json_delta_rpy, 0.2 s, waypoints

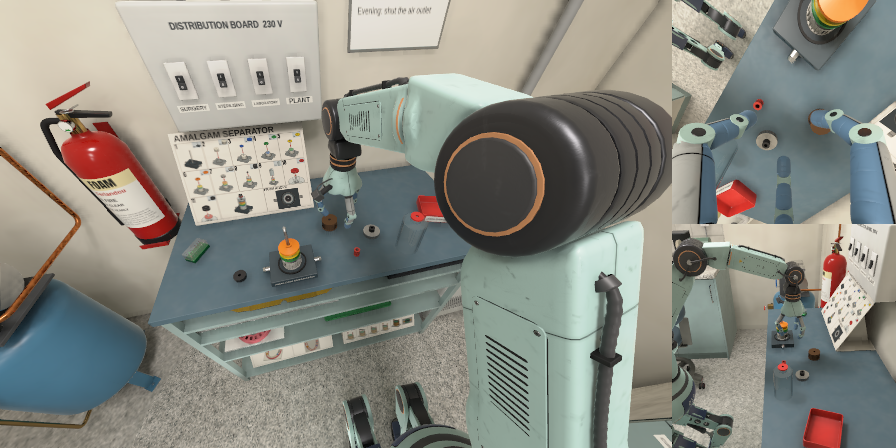R 499 90 150, -1 1 -100, 99 17 0, 69, tips 0 -43 146, 37 21 147, -37 21 147. Base. Head -11 46. Camera 60 194 573, 68 -14 -72, -20 -98 0

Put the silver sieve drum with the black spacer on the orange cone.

{"arm": {"position": {"x": 13.9, "y": -42.6, "z": -23.0}, "rotation": {"roll": -0.1, "pitch": -0.5, "yaw": -4.5}, "thumb": {"thumb_x": 0.0, "thumb_y": -0.2, "thumb_z": 0.0}, "index": {"index_x": -0.1, "index_y": -0.1, "index_z": 0.1}, "middle": {"middle_x": -0.1, "middle_y": 0.1, "middle_z": 0.0}}, "head": {"pan": -0.2, "tilt": 0.0}}
